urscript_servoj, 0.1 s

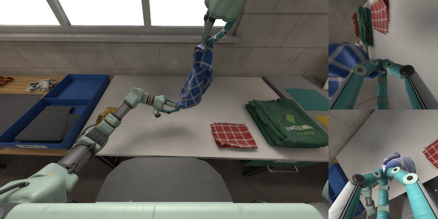R joints 141 32 -107 98 -101 96 17, 525 -144 1309, 50 3 -87, -83 -29 -48, 0, tips 0 -6 148, 10 6 148, -4 3 148. L joints 46 17 -43 83 115 -76 -5, 531 -75 949, -2 -92 -40, -49 36 -79, 0, tips 0 5 148, 5 -3 148, -8 -7 149. Torso joints 397. Base. Head 0 49. Camera 105 0 1429, 66 0 -75, 0 -100 0
servoj([2.4570, 0.5514, -1.8761, 1.7137, -1.7680, 1.6699, 0.2932]) # right
rq_move(255) # right
set_thumb([0.000, -0.006, 0.148]) # right
set_index([0.010, 0.006, 0.148]) # right
set_middle([-0.004, 0.003, 0.148]) # right
servoj([0.7954, 0.2907, -0.7571, 1.4429, 2.0081, -1.3234, -0.0821]) # left
rq_move(255) # left
set_thumb([0.000, 0.005, 0.148]) # left
set_index([0.005, -0.003, 0.148]) # left
set_middle([-0.008, -0.007, 0.149]) # left
set_torso([0.397])
set_base([0.000, 0.000, 0.0000])
set_head([-0.0001, 0.8490])

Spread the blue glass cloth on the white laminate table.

servoj([2.4448, 0.5710, -1.8748, 1.7418, -1.7764, 1.6545, 0.3175]) # right
rq_move(196) # right
set_thumb([0.000, 0.019, 0.132]) # right
set_index([-0.022, -0.012, 0.124]) # right
set_middle([0.026, -0.015, 0.123]) # right
servoj([0.8423, 0.3989, -0.7627, 1.5474, 2.0329, -1.3655, 0.0045]) # left
rq_move(204) # left
set_thumb([0.000, -0.019, 0.133]) # left
set_index([-0.022, 0.013, 0.126]) # left
set_middle([0.021, 0.012, 0.127]) # left
